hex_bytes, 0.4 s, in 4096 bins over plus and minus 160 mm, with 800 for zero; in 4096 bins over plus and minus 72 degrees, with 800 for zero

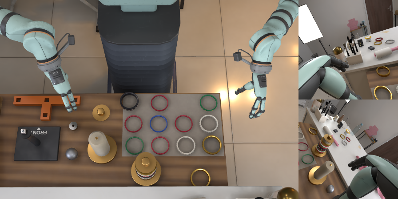R -242 971 401, 0 100 0, 35 0 -94, 81, tips 13 -10 103, 18 89 104, 3 90 105. L 309 1053 402, -37 89 -28, -39 12 91, 81, tips 13 8 104, 18 -87 105, 3 -87 105. Base. Camera 1283, 0 93 37, 100 0 0

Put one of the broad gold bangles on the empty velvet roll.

8008008008008008000008008008008008008008008008007987CFCAB88691E718000800800800800800800800800800800800800
